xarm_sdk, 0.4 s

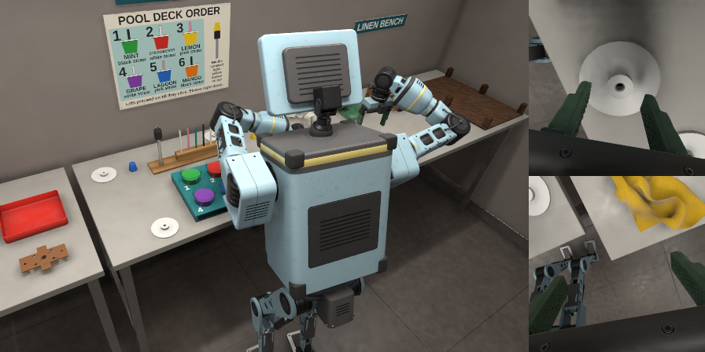R 332 -413 264, 0 0 -100, 0 -100 0, 110. L 355 -92 47, 0 -1 -100, 95 -31 0, 54. Base. Camera -726 571 1086, 69 -34 -64, -38 -92 9
right.set_servo_cartesian([332.2, -413.4, 264.0, 179.9, -0.1, 0.1])
right.set_gripper_position(850)
left.set_servo_cartesian([354.8, -92.0, 46.5, 180.0, 0.5, 72.2])
left.set_gripper_position(421)
base.move(0.0, 0.0, 0.0)

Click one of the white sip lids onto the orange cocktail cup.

right.set_servo_cartesian([332.4, -413.4, 264.0, 179.9, -0.1, 0.1])
left.set_servo_cartesian([358.7, -89.9, 19.9, 180.0, 0.5, 72.2])
base.move(-0.1, 0.1, 0.0)
